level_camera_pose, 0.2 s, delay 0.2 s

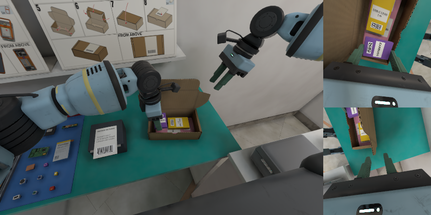R 202 308 393, -38 92 -4, -10 0 99, 35. L -13 423 308, 15 99 1, 10 0 -100, 68. Base. Head -13 49. Camera 504, 0 75 66, 100 0 0
R551577348462592496490500599035 L497606327515599501510500400068 B500500500 E500500

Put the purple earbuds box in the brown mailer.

L497616329516599501503501400083
